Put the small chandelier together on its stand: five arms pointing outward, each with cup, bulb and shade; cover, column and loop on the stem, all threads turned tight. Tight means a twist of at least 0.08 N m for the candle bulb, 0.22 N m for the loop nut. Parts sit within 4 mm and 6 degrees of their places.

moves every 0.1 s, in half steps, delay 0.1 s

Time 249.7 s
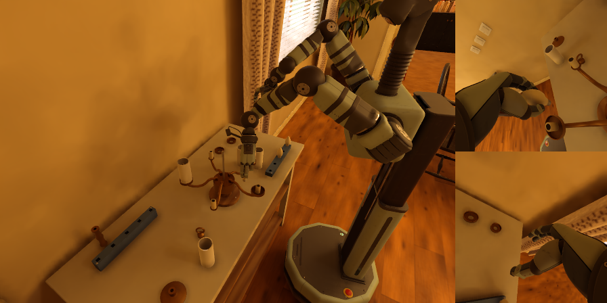C536 R538639536500600500451500587069t513499604i520579605m506580605r492534555e604552529 L512656424500600500508500600025t512480604i520442606m506443605r491464547e560568425

hold
hold
hold
hold
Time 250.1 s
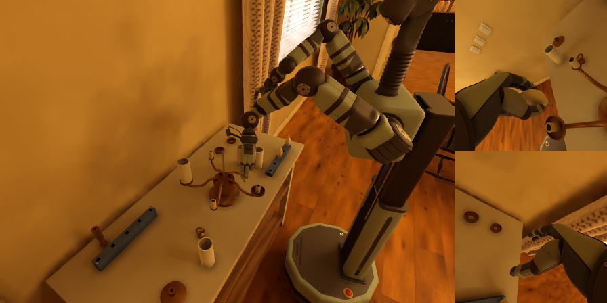C536 R538638536500600500451500587069t513499604i520579605m506580605r492534555e604552529 L512656424500600500508500600025t512480604i520442606m506443605r491464547e560568425

L507500500500490500500
L514498502500476500500
L525498506498458501500
L534500509498442501500e503524530
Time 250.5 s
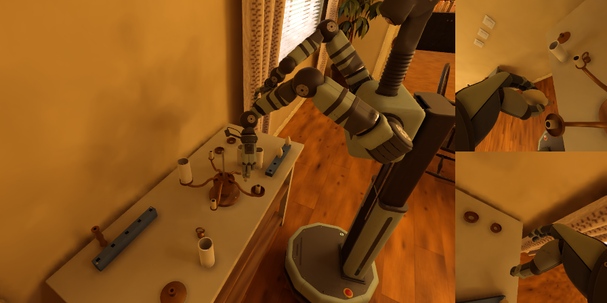C536 R538638536500600500451500587069t513499604i520579605m506580605r492534555e604552529 L514656424500600500496500600025t512480604i520442606m506443605r491464547e560569426

L542502513498424501500e506526535
L546502515498410501500e499526526
L542508513498404501500e485532506
L536516508497406500500e473530480
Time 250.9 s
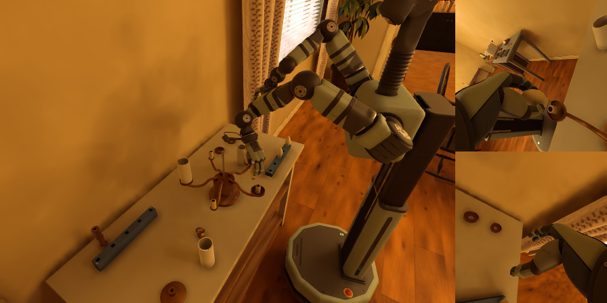C536 R538638536500600500451500587069t513499604i520579605m506580605r492534555e604552529 L522657427500600498442501581025t512480604i520442606m506443605r491464547e560573431

L525524504497416500500e466532465
L516524501497432500500e468528457
L509520498498452501500e474524465
L506512498500472500500e483518478
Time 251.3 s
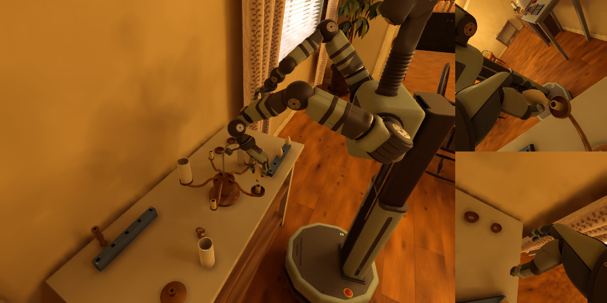C536 R538639536500600500451500587069t513499604i520579605m506580605r492534555e604552529 L526661429502600497407503537025t512480604i520442606m506443605r491464547e554579425

L504506499500486500500e492512489
L504504499500492500500
hold
hold
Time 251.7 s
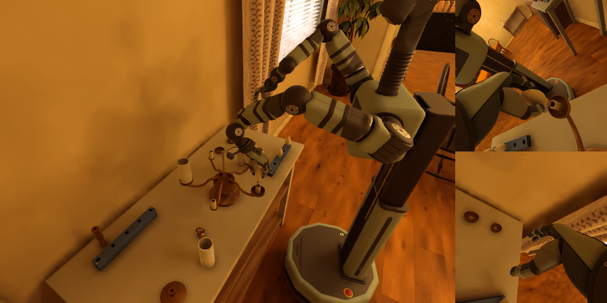C536 R538638536500600500451500587069t513499604i520579605m506580605r492534555e604552529 L526663429502600497404503527025t512480604i520442606m506443605r491464547e551581420

hold
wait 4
L506500498
Lt503484496
L504498499
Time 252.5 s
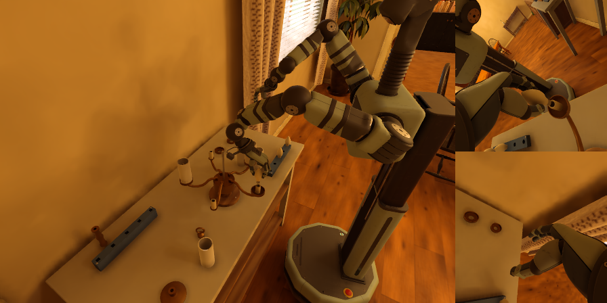C536 R538638536500600500451500587069t513499604i520579605m506580605r492534555e604552529 L526663429502600497404503527025t512480604i520442606m506443605r491464547e551581420

hold
hold
L504500499
L506504498
